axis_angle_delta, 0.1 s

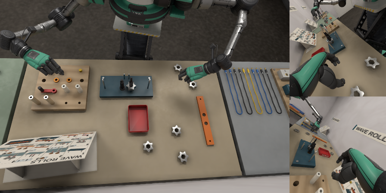R 447 -313 217, 17 48 -86, 29 81 51, 19, tips 15 23 124, 15 71 126, 6 43 74, -10 40 66, -22 39 60. L 299 326 118, -9 -3 -100, -22 98 -1, 52, tips 15 -13 125, 23 -80 126, 6 -80 126, -10 -40 66, -21 -39 60. Base. Camera 817 74 924, -41 3 -91, -13 99 9

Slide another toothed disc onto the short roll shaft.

right position: 0.0 0.0 0.0; rotation: -0.94 0.18 0.30 0.1; gripper: 1.9; thumb: -0.1 -0.1 0.0; index: -0.1 0.0 0.0; middle: 0.0 0.0 0.0; ring: 0.0 0.0 -0.1; little: 0.1 0.0 0.0
left position: -1.2 4.6 -2.7; rotation: 0.23 -0.59 -0.77 5.6; thumb: 0.0 0.0 0.0; index: 0.0 0.0 0.0; ring: 0.0 0.0 0.0; little: 0.0 0.0 0.0
base: 0.0 0.0 0.0
